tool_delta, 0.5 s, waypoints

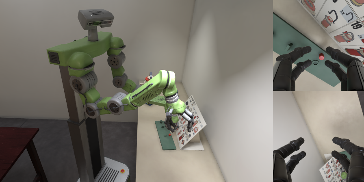R 227 559 644, 37 91 -16, -82 40 40, 64, tips 19 -40 146, 18 40 146, -18 40 146, -18 -40 146. L 322 1014 1153, -1 100 0, 67 1 -74, 32, tips 18 24 146, 18 -24 147, -18 -24 147, -18 24 147. Base. Camera 1086, 1 49 87, 100 -2 0

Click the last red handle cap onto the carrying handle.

R499500500500500500501t500500500i500500500m500500500r500499500 L488513506499500516499t500500500i500500500m500500500r500501500 B500500500
